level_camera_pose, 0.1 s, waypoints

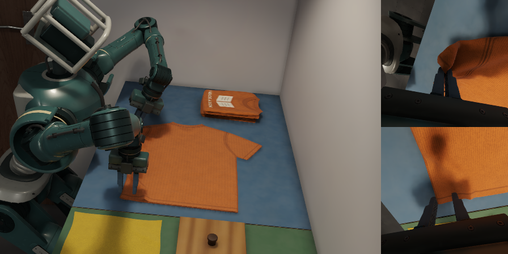R -123 879 1082, -2 99 -10, 100 1 -6, 31. L -134 840 1393, -39 92 -8, 90 40 18, 4. Base. Camera 1708, 4 51 86, 100 -8 0
R469720520498599490600501494031 L467710598461592492590540518004 B500500500

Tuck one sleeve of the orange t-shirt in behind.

R470722520499599489600500494031 L467710598461592492590540517000
